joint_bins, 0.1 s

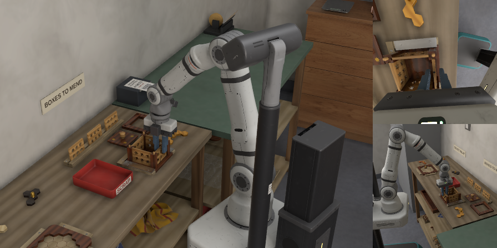R joints -2 11 125 0 44 75, 457 13 64, 1 0 -100, -96 -29 -1, 22. Torso joints 432. Base. Camera -743 1175 1167, 58 -63 -51, -73 -68 1

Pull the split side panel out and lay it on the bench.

128 128 128 128 128 128 51 128 128 128 128
